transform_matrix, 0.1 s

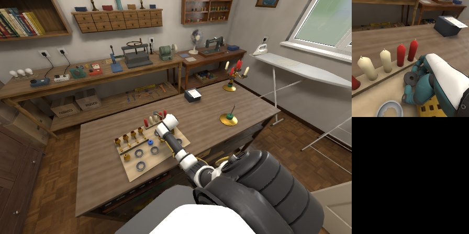R 565 -330 28, 36 25 -90, 56 -83 0, 22, tips 16 21 107, 17 72 108, 6 44 67, -10 41 60, -21 40 54. Base. Head -37 46. Camera 56 -53 696, 55 -42 -72, -61 -79 0
matrix: 0.746 0.559 0.363 0.565 0.501 -0.829 0.248 -0.330 0.439 -0.004 -0.898 0.028; gripper: 0.022; thumb: 0.016 0.021 0.107; index: 0.017 0.072 0.108; middle: 0.006 0.044 0.067; ring: -0.010 0.041 0.060; little: -0.021 0.040 0.054
base: 0.000 0.000 0.000
head: -0.653 0.800

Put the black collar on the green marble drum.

matrix: 0.763 0.530 0.371 0.561 0.474 -0.848 0.236 -0.338 0.439 -0.004 -0.898 0.030; gripper: 0.019; thumb: 0.016 0.023 0.106; index: 0.017 0.069 0.107; ring: -0.010 0.041 0.059
head: -0.652 0.800
